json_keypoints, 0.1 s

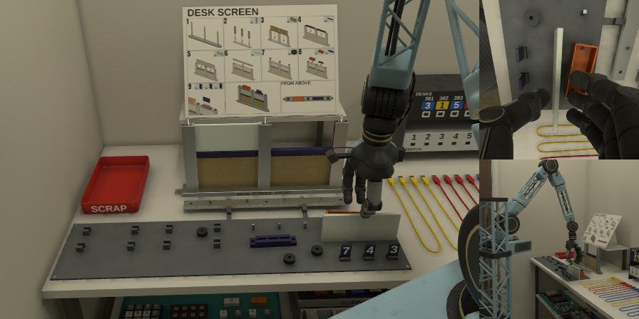R 536 -202 113, 8 -4 -100, 89 -44 9, 23, tips 0 -24 176, 30 22 178, 0 22 178, -30 23 178. Base. Camera -116 449 761, 76 -39 -52, -46 -89 -1
{"arm": {"points": [526.4, -198.2, 232.7, 516.6, -192.9, 111.3, 555.2, -212.0, 115.0], "thumb": [0.0, -24.2, 175.6], "index": [30.3, 22.3, 177.6], "middle": [0.0, 22.4, 177.9], "ring": [-30.3, 22.6, 177.5]}, "base": [0.0, 0.0, 0.000]}

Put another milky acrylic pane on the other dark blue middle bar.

{"arm": {"points": [526.6, -198.2, 227.6, 517.9, -193.5, 106.3, 554.1, -211.4, 109.8], "thumb": [0.0, -21.7, 175.6], "index": [30.3, 19.9, 177.6], "middle": [0.0, 19.9, 177.9], "ring": [-30.3, 20.7, 177.5]}, "base": [0.1, 0.0, 0.000]}
